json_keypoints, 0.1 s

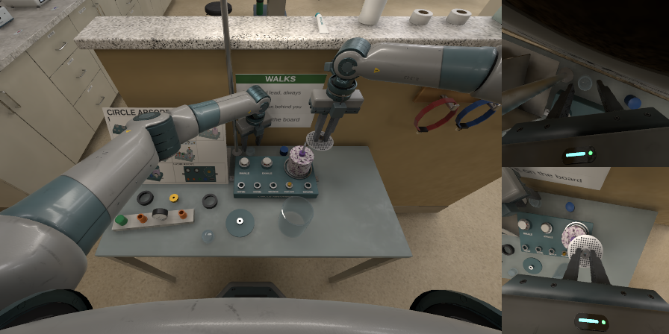R 606 -230 231, 0 0 -100, 0 -100 0, 21. L 723 -1 55, 11 7 -99, 50 -86 -1, 56. Base. Head 0 55. Camera 130 -2 747, 57 0 -82, 0 -100 0
{"right": {"points": [606.6, -230.3, 351.5, 606.4, -209.3, 231.5, 606.3, -250.7, 231.4]}, "left": {"points": [709.8, -9.8, 173.5, 742.2, -33.9, 54.3, 703.8, 32.1, 54.9]}, "base": [0.0, 0.0, 0.000], "head": [0.002, 0.959]}

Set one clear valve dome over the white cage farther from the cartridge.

{"right": {"points": [615.3, -191.6, 344.8, 615.3, -171.4, 224.9, 615.2, -210.7, 224.7]}, "left": {"points": [709.8, -9.3, 172.2, 742.8, -33.4, 53.1, 704.4, 32.6, 53.6]}, "base": [-0.1, 0.1, 0.000]}
